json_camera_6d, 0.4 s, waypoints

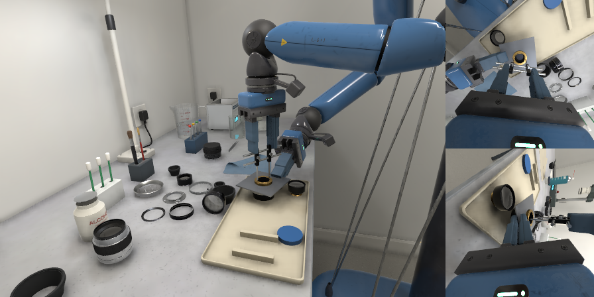R 141 67 640, -51 69 -51, -33 -71 -62, 7. L 92 -9 582, 7 94 34, -88 22 -42, 44. Base. Camera 330, -7 -94 -33
{"right": {"position": [0.141, 0.067, 0.640], "rotation": [0.791, 0.150, -0.594, -0.333, -0.709, -0.622], "gripper": 0.007}, "left": {"position": [0.092, -0.009, 0.582], "rotation": [0.465, 0.268, -0.844, -0.883, 0.215, -0.418], "gripper": 0.044}, "base": [0.000, 0.000, 0.000]}

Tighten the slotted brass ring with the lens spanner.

{"right": {"position": [0.141, 0.069, 0.641], "rotation": [0.794, 0.152, -0.589, -0.335, -0.699, -0.632], "gripper": 0.000}, "left": {"position": [0.093, -0.002, 0.583], "rotation": [0.361, 0.285, -0.888, -0.930, 0.183, -0.319], "gripper": 0.032}, "base": [0.000, 0.000, 0.000]}
